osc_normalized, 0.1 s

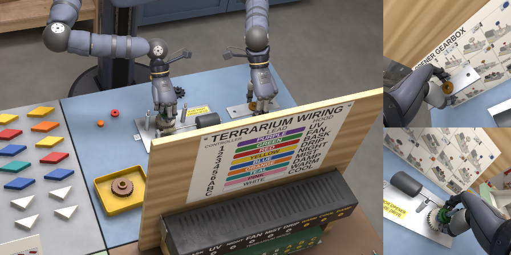R 593 -106 81, 3 -1 -100, 100 -8 3, 39, tips 15 18 124, 24 72 126, 6 72 125, -10 42 57, -22 41 52. L 768 102 222, 2 0 -100, -100 7 -2, 39, tips 16 -19 124, 24 -73 126, 6 -73 126, -10 -43 56, -22 -42 51. Camera 1674 -745 1571, -52 36 -78, 43 89 13

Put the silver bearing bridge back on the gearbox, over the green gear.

[0.000, 0.000, 0.000, 0.000, 0.000, 0.000, 0.49, 0.000, 0.000, 0.000, 0.000, 0.000, 0.000, 0.000, 0.000, 0.000, 0.000, 0.000, 0.000, 0.000, 0.000, 0.000, 0.000, 0.000, 0.000, 0.000, 0.000, 0.000, 0.50, 0.000, 0.000, 0.000, 0.000, 0.000, 0.000, 0.000, 0.000, 0.000, 0.000, 0.000, 0.000, 0.000, 0.000, 0.000]
